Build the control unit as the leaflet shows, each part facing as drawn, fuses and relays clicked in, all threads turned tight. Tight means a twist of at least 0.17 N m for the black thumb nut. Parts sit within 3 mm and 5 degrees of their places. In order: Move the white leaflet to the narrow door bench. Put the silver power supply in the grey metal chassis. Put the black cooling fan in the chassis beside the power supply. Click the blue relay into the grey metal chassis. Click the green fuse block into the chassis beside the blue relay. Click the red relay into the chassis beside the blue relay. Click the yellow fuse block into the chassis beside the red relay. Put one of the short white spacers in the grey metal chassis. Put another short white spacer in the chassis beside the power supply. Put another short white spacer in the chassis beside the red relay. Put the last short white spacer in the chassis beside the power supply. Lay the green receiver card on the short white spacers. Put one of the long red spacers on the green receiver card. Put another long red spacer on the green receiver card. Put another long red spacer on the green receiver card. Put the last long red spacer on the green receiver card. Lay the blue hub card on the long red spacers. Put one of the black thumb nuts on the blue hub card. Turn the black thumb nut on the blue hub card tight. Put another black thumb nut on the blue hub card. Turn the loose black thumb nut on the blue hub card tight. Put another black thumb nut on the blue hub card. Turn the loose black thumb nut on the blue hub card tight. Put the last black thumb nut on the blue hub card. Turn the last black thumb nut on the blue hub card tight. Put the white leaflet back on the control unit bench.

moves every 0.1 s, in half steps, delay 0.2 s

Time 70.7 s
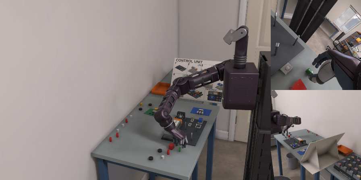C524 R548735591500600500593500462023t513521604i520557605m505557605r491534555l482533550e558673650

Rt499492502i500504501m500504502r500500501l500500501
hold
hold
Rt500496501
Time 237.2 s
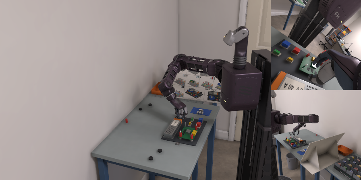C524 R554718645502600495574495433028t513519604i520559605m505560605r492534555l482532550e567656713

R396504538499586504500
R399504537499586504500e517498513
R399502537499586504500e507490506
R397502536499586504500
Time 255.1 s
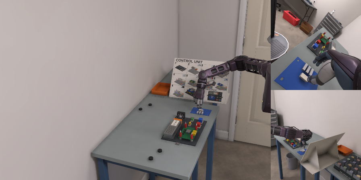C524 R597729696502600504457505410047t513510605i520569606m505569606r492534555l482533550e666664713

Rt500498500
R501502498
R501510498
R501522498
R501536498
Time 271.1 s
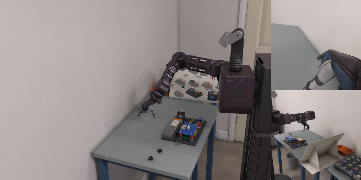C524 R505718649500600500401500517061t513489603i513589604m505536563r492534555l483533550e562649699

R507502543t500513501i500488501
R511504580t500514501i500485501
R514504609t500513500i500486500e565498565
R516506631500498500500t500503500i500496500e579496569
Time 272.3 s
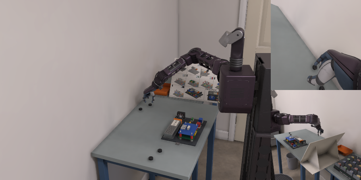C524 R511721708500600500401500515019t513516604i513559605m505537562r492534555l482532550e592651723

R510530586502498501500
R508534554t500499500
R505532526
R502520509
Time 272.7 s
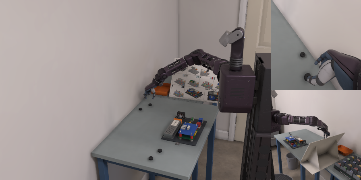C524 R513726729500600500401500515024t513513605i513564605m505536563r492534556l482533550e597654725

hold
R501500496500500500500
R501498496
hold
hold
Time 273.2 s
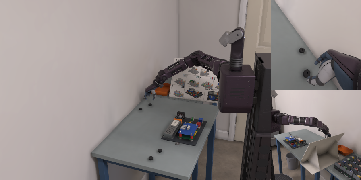C524 R514730732500600500401500514025t513513605i513565605m505537563r492534556l482533550e596656725

R503508497
R503520497
R503536497
R503544497
R502540499e483514493
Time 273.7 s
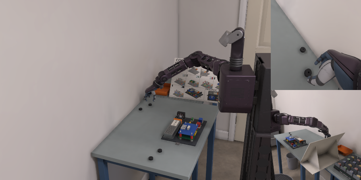C524 R514733732500600500401500514025t513513605i513565605m505537563r492534556l482533550e596657725

R502528499
R502512499
hold
R501500496
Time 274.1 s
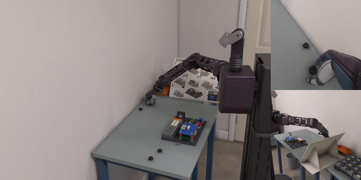C524 R514740732500600500401500514025t513513605i513565605m505537563r492534556l482533550e593660723

hold
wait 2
Rt500506500i500496500
hold
Ri500496500
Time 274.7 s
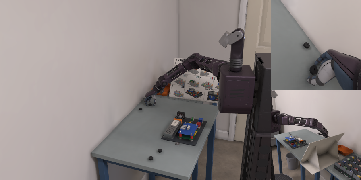C524 R514740732500600500401500514025t513513605i513565605m505537563r492534556l482533550e593660723

Rt500505500i500496500
Rt500504500i500496500
Rt500504500i500496500
Rt500505500i500496500
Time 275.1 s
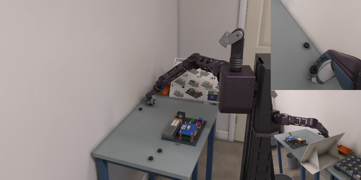C524 R514740731500600500401500514016t513519605i513560605m505537563r492534556l482533550e593660723

Ri500496500
Rt500501500i500499500
Rt500505498i500495498m500500499r500500499l500500499
Rt501510497i501490497m500500497r500500497l500500498
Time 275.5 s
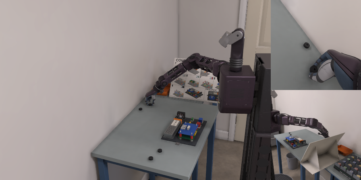C524 R514740731500600500401500514011t513523605i513557606m505537563r492534556l482533550e593660723

Rt501512497i502488497
R503494497m500500497l501500498
R504478495500494500500i501489497m500500497r500500498l501500498
R508458488500486500500r500500498
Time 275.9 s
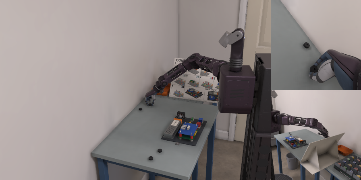C524 R514740732500600500401500514009t513524604i513555605m505537560r492534553l482533549e593660723

R524444457500462500500t501511497m500500497r500500498l500500498
R543438425500440500500
R557448406500422500500m500500497r500500498l500500498
R561462398500414500500
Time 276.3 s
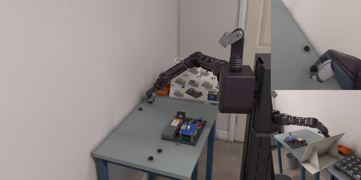C524 R516734728500600500400500503009t513524605i513555605m505537557r492534551l483533546e597658725

R558474400500410500500
R556478403498410499500t500511497m500501498r500501498l500501498e512500503
R554480409498412499500
R551480412498412499500
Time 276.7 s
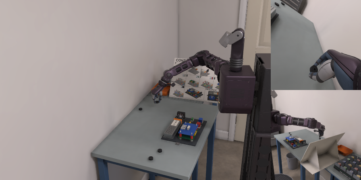C524 R527726710500600501413500450009t513524605i513555605m505537554r492534549l482533545e607657728

R550482414499412498500
R550484414499410498500r499501499l500501500
R550484414501412498500e463494492
R550484414501412498500
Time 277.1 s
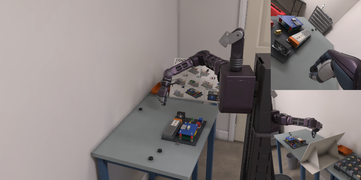C524 R537722693499600500457500410010t513524604i513555605m505538553r492535548l482534543e606657728

R550482414501412498500
R551482412499412498500
R554482409499412498500
R555482405500414500500e424482467
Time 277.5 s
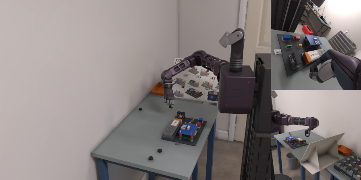C524 R547719677499600501516501401010t513524604i513555605m505538553r491535547l482535543e598656725

R558484400500414500500
R561490398500418500500
R553508411501432498500
R542524431501448498500
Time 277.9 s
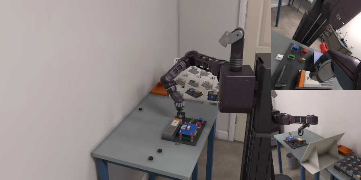C524 R558715659499600500569501427010t513524604i513555605m505538553r491535547l482535543e584654719

R526534459499468498500
R511534482498484499500
R503522497
hold
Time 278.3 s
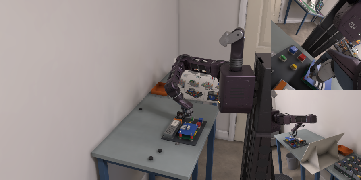C524 R567719645500600500591500459010t513524604i513555605m505538553r491535547l482535543e570657709

Re487458488
R501500498
hold
hold
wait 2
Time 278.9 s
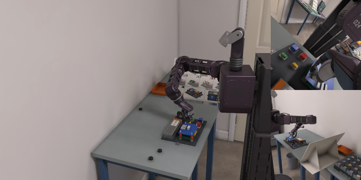C524 R567722645500600500592500461010t513524604i513555605m505538553r491535547l482535543e570659708

hold
R497498495
R493498494500502500500e495488496
R488498491500504500500e490484491
R486498490500506500500e489484489
R488500492e490484491
R493504494500502500500e495488496
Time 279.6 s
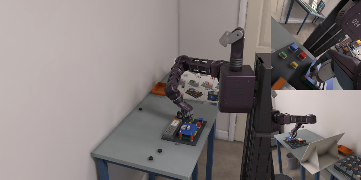C524 R566721644500600500591500459010t513524604i513555605m505538553r491535547l482535543e569657707

R497502497
R499500498502502501500
R501500498
hold
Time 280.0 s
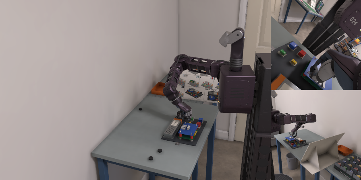C524 R564722643500600500591500458010t513524604i513555605m505538553r491535547l482535543e567655705

hold
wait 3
R501502498
R501504498
R501510498
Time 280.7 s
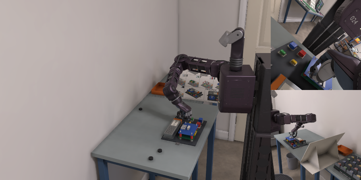C524 R564722643500600500590500457010t513524604i513555605m505538553r491535547l482535543e567655705

R501512498
R503514497
R503512497
R502510499
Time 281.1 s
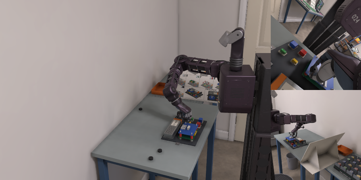C524 R564724643500600500590500457010t513524604i513555605m505538553r491535547l482535543e567656705

R501506498
R501504498
hold
hold
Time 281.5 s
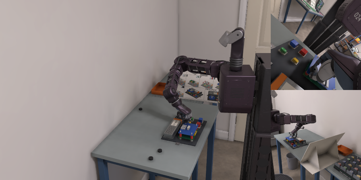C524 R564726643500600500590500457010t513524604i513555605m505538553r491535547l482535543e567657705

hold
R501502498
R501504498
R501506498
R501506498
hold
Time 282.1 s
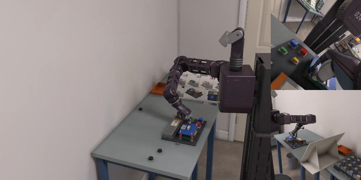C524 R564727643500600500590500457010t513524604i513555605m505538553r491535547l482535543e567658705

hold
Rt500508498i502491498r500501500
Rt500503499i501497499r500501500
Rt500499500i500501500r500499500
Rt500497500i499503500r500499500
Rt500496500i500504500
Ri500503500
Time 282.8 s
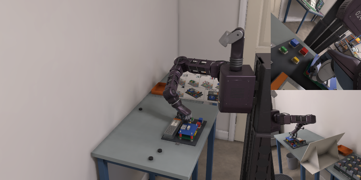C524 R564727643500600500590500457012t513523605i513557605m505538553r491535547l482535543e567658705

Rt500497500i500501500m500499503r500500501l500499502
Rm500500505r500499503
R500500500m500500505l500498504
R494498513m500500505r500499505l500500503
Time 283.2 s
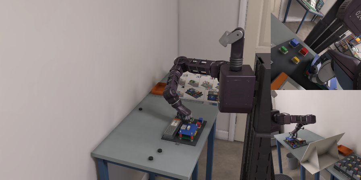C524 R564727643500600500590500457017t513519604i513560605m505537554r491535548l482535544e567658705

R488498522m500500502l500500503
R483498508m500500502r500500503
R483500487m500500502r500500502
R478500473m500499503l501500501
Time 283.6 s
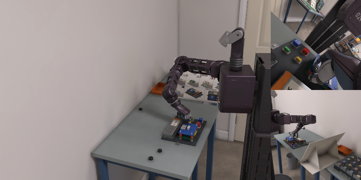C524 R562727645500600500590500457020t512518604i512564606m505537559r492534553l481534548e568658706

R476500466i500492499r500500501e474498472
R494500469i500490499m500500501r500500501
R519498474i501490499l500499501
R538498483i500498500
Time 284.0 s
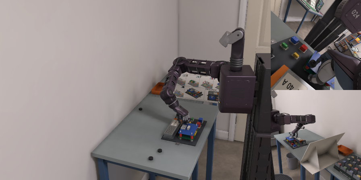C524 R559727641500600500590500457019t512518605i512563605m505536562r492534555l482534549e564658702

R541498495i500502500
R531500508
R521500520
R522500527
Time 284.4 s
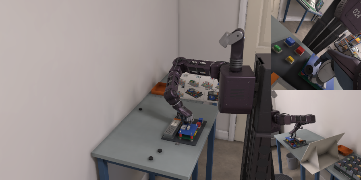C524 R565727639500600500590500457018t512517605i513559605m505537562r492534555l482533550e564658702

R525500532t507504500
R509500529t509508500e518494517
R483500522t508511499e509492511
R464500511t502506499e497496497
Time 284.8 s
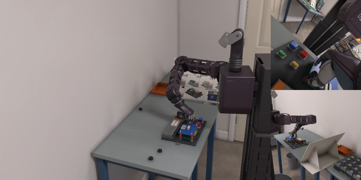C524 R568727644500600500590500457024t511512605i513560605m505537562r492534555l482533550e568658707

R460500502t499501500e489498489
R470498488t498498500
R478500475
R478500467
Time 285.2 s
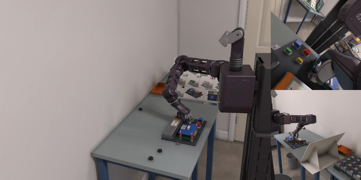C524 R562727646500600500590500457017t514520604i513562605m505537562r492534555l482533550e568657707

R477500465i499493500
R494500469t499500500i499490499
R519500474i500490499
R538500483i500498500
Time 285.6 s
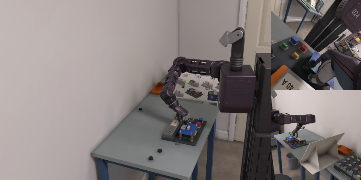C524 R559727641500600501590500457019t513518604i513563606m505537562r492534555l482533550e564658702

R541498495i500501500
R533498509i500502500
R523500521e519494522
R523500529i500501500e522490525
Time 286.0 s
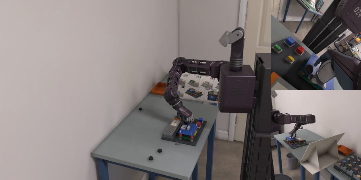C524 R565727638500600500590500457018t512518604i513559605m505537562r492534555l482533550e564658702

R523500531t507505500
R507500529t509509500
R483500522t508511500
R466500511t503506500
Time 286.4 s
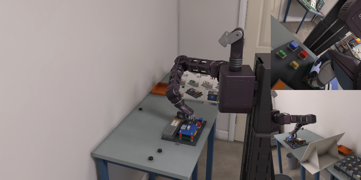C524 R568727644500600500590500457023t510512604i513560605m505537562r492534555l482533550e568657706

R460500502t499500500
R470500488
R478498475t498498500
R478498467
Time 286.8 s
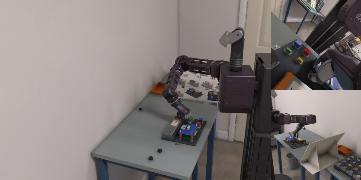C524 R562727646500600500590500457016t514520604i513562605m505537562r492534555l482533550e568657707

R477500465t499499500i499493499
R494500469i499490499
R519500474i500490499e492494492
R538500483i500498500
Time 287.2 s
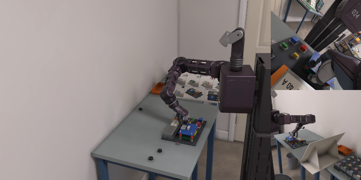C524 R559727641500600500590500457019t513519604i512563605m505537562r492534555l482533550e564658702

R541498495i500501500
R533498509
R523500521i500502500
R523500529
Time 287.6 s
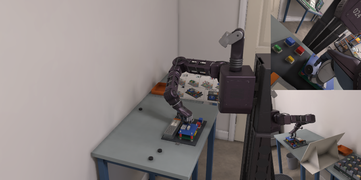C524 R565727639500600500590500457018t512517604i513559605m505537562r492534555l482533550e564658701

R523500531t506505500
R507500529t509509500
R483500522t508511500
R466500511t503506499
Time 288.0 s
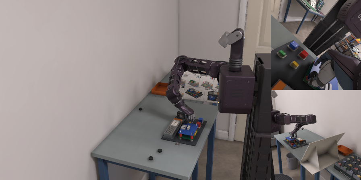C524 R568727644500600500590500457024t510512605i513560605m505537562r492534555l482533550e568657706

R461500500t499500500
R468500487e482494483
R478500475t498498500
R478500467i499496500
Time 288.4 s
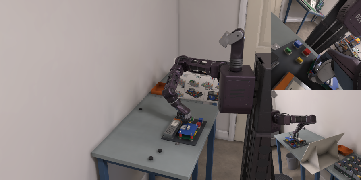C524 R562727646500600500590500457017t514520604i513562605m505537562r492534555l482533550e568658707

R477500465i499492500
R494500469i499490499
R521500477i500491499
R539500486i500498500
